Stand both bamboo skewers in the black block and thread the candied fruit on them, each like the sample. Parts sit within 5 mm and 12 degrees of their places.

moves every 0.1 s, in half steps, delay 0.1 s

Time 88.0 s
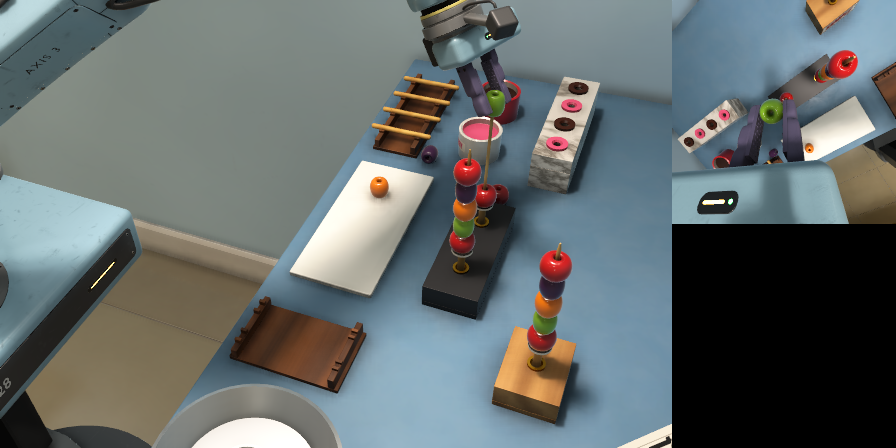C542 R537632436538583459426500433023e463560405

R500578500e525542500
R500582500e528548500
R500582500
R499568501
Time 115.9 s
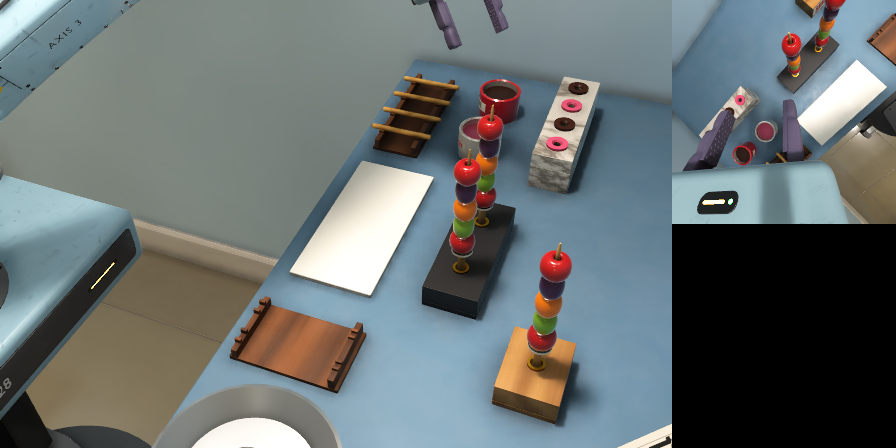C542 R531623460534574442414500450060e459566433

hold
hold
hold
hold
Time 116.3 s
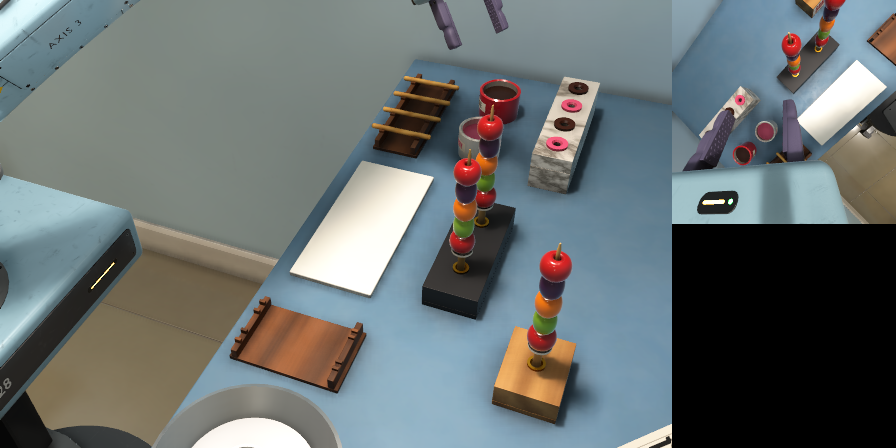C542 R531623460534574442414500450060e459566433

done
